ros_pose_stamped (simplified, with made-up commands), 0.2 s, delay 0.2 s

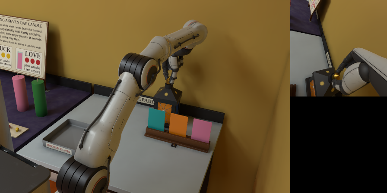R 790 102 1098, 1 -1 -100, 56 83 0, 10, tips 22 45 176, 22 88 178, 10 64 89, -14 61 80, -31 60 72. Base. Camera -410 -451 1667, 77 44 -45, 51 -86 4
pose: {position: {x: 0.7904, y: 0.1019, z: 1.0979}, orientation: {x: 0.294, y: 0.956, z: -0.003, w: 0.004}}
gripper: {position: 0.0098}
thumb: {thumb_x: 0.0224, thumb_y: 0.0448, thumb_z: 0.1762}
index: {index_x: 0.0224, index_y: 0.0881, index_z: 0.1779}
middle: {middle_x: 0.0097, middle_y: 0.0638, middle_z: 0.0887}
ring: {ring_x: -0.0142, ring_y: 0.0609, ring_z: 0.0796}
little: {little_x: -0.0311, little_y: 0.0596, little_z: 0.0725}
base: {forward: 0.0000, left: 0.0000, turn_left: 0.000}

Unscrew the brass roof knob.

pose: {position: {x: 0.7903, y: 0.1014, z: 1.0998}, orientation: {x: 0.172, y: 0.985, z: 0.002, w: 0.001}}
gripper: {position: 0.0000}
thumb: {thumb_x: 0.0223, thumb_y: 0.0585, thumb_z: 0.1724}
index: {index_x: 0.0247, index_y: 0.0724, index_z: 0.1730}
middle: {middle_x: 0.0097, middle_y: 0.0638, middle_z: 0.0886}
ring: {ring_x: -0.0148, ring_y: 0.0606, ring_z: 0.0800}
little: {little_x: -0.0303, little_y: 0.0591, little_z: 0.0729}
base: {forward: 0.0000, left: -0.0001, turn_left: 0.000}
